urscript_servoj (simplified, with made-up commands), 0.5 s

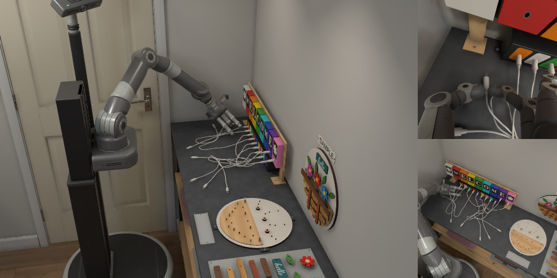R joints -62 55 -31 88 -19 19 136, 694 393 883, 62 -3 -79, 14 -98 15, 4, tips 0 -16 158, 30 114 166, 0 11 160, -30 111 168. Torso joints 764. Base. Camera 215 -1890 2144, 13 85 -50, 99 -16 -1
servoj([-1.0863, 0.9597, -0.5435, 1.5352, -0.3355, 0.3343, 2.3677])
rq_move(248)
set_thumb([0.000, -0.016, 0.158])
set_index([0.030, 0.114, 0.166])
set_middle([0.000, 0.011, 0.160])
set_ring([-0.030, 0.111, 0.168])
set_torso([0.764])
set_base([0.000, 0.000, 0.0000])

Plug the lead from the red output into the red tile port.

servoj([-1.0907, 0.9493, -0.5452, 1.5392, -0.3369, 0.3434, 2.3621])
rq_move(255)
set_thumb([0.000, -0.007, 0.153])
set_index([0.030, 0.109, 0.170])
set_middle([0.000, -0.004, 0.152])
set_ring([-0.030, 0.098, 0.175])
